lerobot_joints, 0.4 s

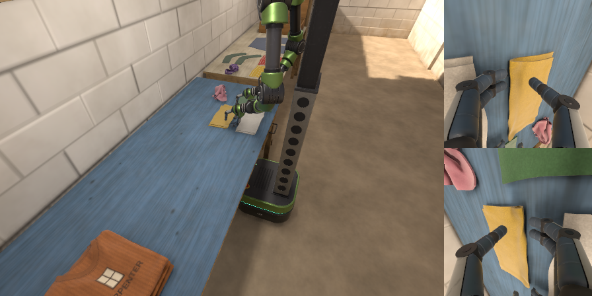R joints -63 -27 82 -91 -58 -58, 313 -114 849, 54 1 -84, -84 0 -54, 36, tips 0 -27 145, 12 26 147, -12 26 146. L joints -65 -27 82 -90 -59 -59, 312 111 849, 54 0 -84, 84 0 54, 36, tips 0 27 146, 12 -26 147, -12 -26 147. Torso joints 836. Base. Camera -131 1281 1725, 29 -69 -67, -93 -38 -2
{"right_j1.pos": -63.4, "right_j2.pos": -27.3, "right_j3.pos": 81.7, "right_j4.pos": -90.7, "right_j5.pos": -58.2, "right_j6.pos": -58.1, "right_grip.pos": 29, "right_thumb_x.pos": 0.0, "right_thumb_y.pos": -27.2, "right_thumb_z.pos": 145.5, "right_index_x.pos": 11.5, "right_index_y.pos": 26.0, "right_index_z.pos": 146.6, "right_middle_x.pos": -11.5, "right_middle_y.pos": 25.9, "right_middle_z.pos": 146.5, "left_j1.pos": -64.7, "left_j2.pos": -27.0, "left_j3.pos": 81.6, "left_j4.pos": -89.6, "left_j5.pos": -59.5, "left_j6.pos": -58.8, "left_grip.pos": 28, "left_thumb_x.pos": 0.0, "left_thumb_y.pos": 26.9, "left_thumb_z.pos": 145.7, "left_index_x.pos": 11.5, "left_index_y.pos": -25.9, "left_index_z.pos": 146.8, "left_middle_x.pos": -11.5, "left_middle_y.pos": -26.0, "left_middle_z.pos": 146.7, "t1.pos": 836.3, "forward.pos": 0.0, "left.pos": 0.0, "turn_left.pos": 0.0}

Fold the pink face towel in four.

{"right_j1.pos": -54.1, "right_j2.pos": -31.1, "right_j3.pos": 94.7, "right_j4.pos": -83.1, "right_j5.pos": -48.8, "right_j6.pos": -73.2, "right_grip.pos": 29, "right_thumb_x.pos": 0.0, "right_thumb_y.pos": -27.0, "right_thumb_z.pos": 145.5, "right_index_x.pos": 11.5, "right_index_y.pos": 25.8, "right_index_z.pos": 146.9, "right_middle_x.pos": -11.5, "right_middle_y.pos": 26.1, "right_middle_z.pos": 146.5, "left_j1.pos": -55.6, "left_j2.pos": -30.6, "left_j3.pos": 94.6, "left_j4.pos": -82.1, "left_j5.pos": -50.5, "left_j6.pos": -73.8, "left_grip.pos": 28, "left_thumb_x.pos": 0.0, "left_thumb_y.pos": 27.1, "left_thumb_z.pos": 145.9, "left_index_x.pos": 11.5, "left_index_y.pos": -26.3, "left_index_z.pos": 146.5, "left_middle_x.pos": -11.5, "left_middle_y.pos": -26.4, "left_middle_z.pos": 146.5, "t1.pos": 836.3, "forward.pos": 0.0, "left.pos": 0.0, "turn_left.pos": 0.0}
